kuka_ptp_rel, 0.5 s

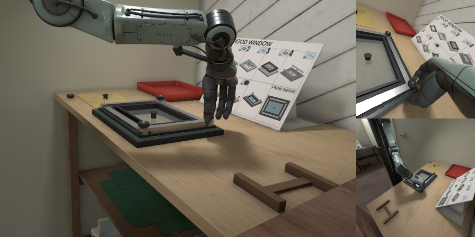R joints 24 40 50 35 -77 -67, 733 -148 60, -4 4 -100, 76 65 0, 42, tips 20 27 149, 28 89 151, 5 86 150, -16 86 146. Torso joints 716. Base. Camera 215 -881 283, 47 84 -26, 88 -48 5

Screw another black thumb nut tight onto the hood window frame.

PTP_REL {A1 -2.20, A2 -3.88, A3 6.81, A4 -1.64, A5 0.92, A6 1.93}
GRIP(39.6)
SET_base({forward -0.1, left 0.0, turn_left -0.11})
